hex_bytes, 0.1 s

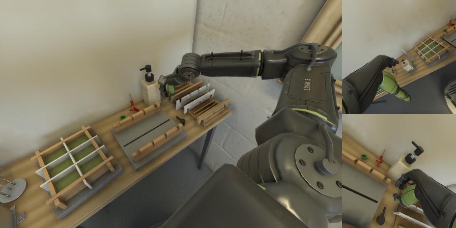R -14 456 526, -2 100 -1, -60 0 80, 20, tips 15 30 124, 24 64 125, 7 65 125, -10 40 66, -22 39 60. L -346 165 -77, 0 100 0, 66 0 -75, 96, tips 15 12 123, 21 -106 124, 4 -106 125, -13 -107 122, -28 -104 102. Base. Head -41 47. Camera 1341, 0 73 68, 100 0 0

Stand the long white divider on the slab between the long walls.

6E18097F8800800800C9C800800800800800800800800800800800800800800800800800800800800800000800800800800800800800800800800800800800800800800800800800800
